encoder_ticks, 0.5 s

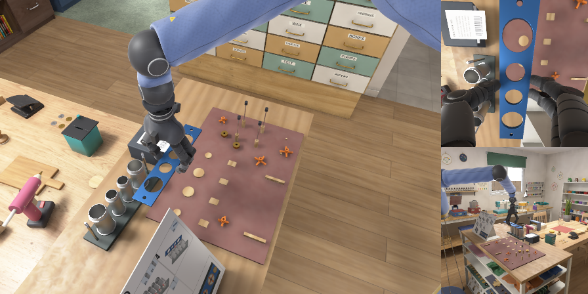R joints 98 24 -115 92 -68 7 -40, 814 -96 206, -1 0 -100, -96 -29 1, 54, tips 0 -39 176, 15 38 178, -15 38 178. Torso joints 921. Base. Camera 366 212 909, 41 -49 -77, -75 -66 2
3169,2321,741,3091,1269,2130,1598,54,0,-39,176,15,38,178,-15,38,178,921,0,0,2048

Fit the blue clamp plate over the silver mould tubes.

3158,2160,745,2882,1256,2196,1573,39,0,-16,170,15,19,174,-15,19,174,920,0,0,2048
